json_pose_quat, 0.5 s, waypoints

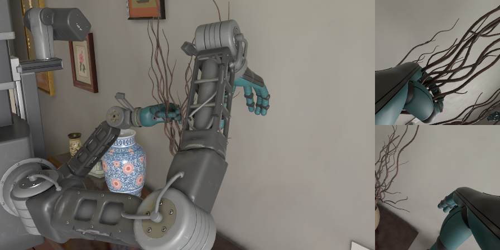R 460 -351 1502, 6 19 -98, 99 14 9, 96, tips 15 -12 123, 21 106 124, 4 106 125, -13 107 122. L 538 13 1412, -9 -99 7, -99 8 -11, 0, tips 16 -43 120, 21 -53 123, 4 -46 122, -12 -60 121. Base. Camera -188 -1050 1775, 56 77 -30, 80 -59 -3
{"right": {"position": [0.460, -0.351, 1.502], "rotation": [0.041, -0.649, -0.754, -0.092], "gripper": 0.096, "thumb": [0.015, -0.012, 0.123], "index": [0.021, 0.106, 0.124], "middle": [0.004, 0.106, 0.125], "ring": [-0.013, 0.107, 0.122]}, "left": {"position": [0.538, 0.013, 1.412], "rotation": [0.512, 0.433, -0.528, 0.521], "gripper": 0.000, "thumb": [0.016, -0.043, 0.120], "index": [0.021, -0.053, 0.123], "middle": [0.004, -0.046, 0.122], "ring": [-0.012, -0.060, 0.121]}, "base": [0.000, 0.000, 0.000]}

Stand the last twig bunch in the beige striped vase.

{"right": {"position": [0.460, -0.350, 1.502]}, "left": {"position": [0.542, 0.017, 1.360], "rotation": [0.512, 0.432, -0.528, 0.522], "thumb": [0.018, -0.062, 0.110], "index": [0.020, -0.044, 0.119], "middle": [0.004, -0.043, 0.120], "ring": [-0.012, -0.059, 0.121]}}
